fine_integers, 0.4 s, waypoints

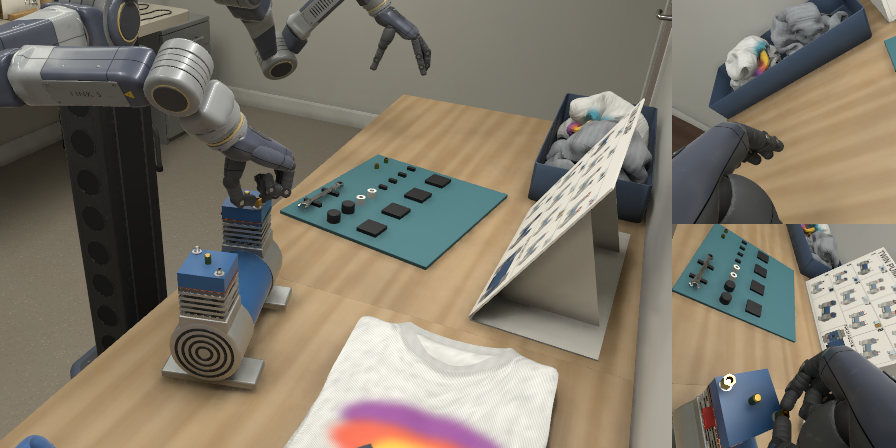R 436 -329 977, 0 1 -100, 51 86 0, 0, tips 18 35 106, 19 56 108, 7 44 70, -10 41 62, -22 40 56. L 374 447 975, 0 0 -100, -97 -26 0, 96, tips 15 12 123, 21 -106 124, 4 -106 125, -13 -107 122, -28 -104 102. Base. Camera 857 -1070 1425, -33 81 -49, 91 40 5
43580,-32936,97673,-8204,-30264,-71,0,1774,3547,10615,1886,5623,10773,660,4442,7020,-962,4088,6241,-2163,4039,5623,37403,44681,97469,-24912,19119,-23,9600,1509,1202,12308,2107,-10567,12423,400,-10621,12530,-1251,-10689,12155,-2812,-10438,10221,0,0,0

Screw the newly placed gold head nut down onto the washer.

43547,-32888,97663,-8209,-30272,-60,560,1882,3281,10560,1773,6135,10765,659,4440,6939,-964,4087,6210,-2142,4040,5626,37390,44702,97465,-24915,19122,-29,9600,1509,1202,12308,2107,-10566,12423,400,-10620,12530,-1251,-10689,12155,-2812,-10438,10221,0,24,-1
